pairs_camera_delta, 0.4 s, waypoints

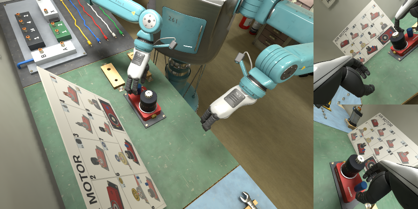R -67 -68 685, -7 54 84, -47 72 -51, 44, tips 15 18 124, 21 76 126, 4 76 126. L 167 49 558, -7 54 84, 82 -45 36, 29, tips 15 -25 124, 24 -69 126, 7 -69 125. Base. Camera 621, 8 -54 -84

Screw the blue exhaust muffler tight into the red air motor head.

R: position x=-6 y=+9 z=-7 rotation rx=-1.2 ry=+10.1 rz=+16.1 grip=+1 thumb thumb_x=+0 thumb_y=-1 thumb_z=+1 index index_x=+0 index_y=+0 index_z=+0 middle middle_x=+0 middle_y=+0 middle_z=+0 | L: position x=+0 y=+0 z=+0 grip=-1 thumb thumb_x=+0 thumb_y=+0 thumb_z=+0 index index_x=+0 index_y=+0 index_z=+0 middle middle_x=+0 middle_y=+0 middle_z=+0 | base forward=+0 left=+0 turn_left=+0.0
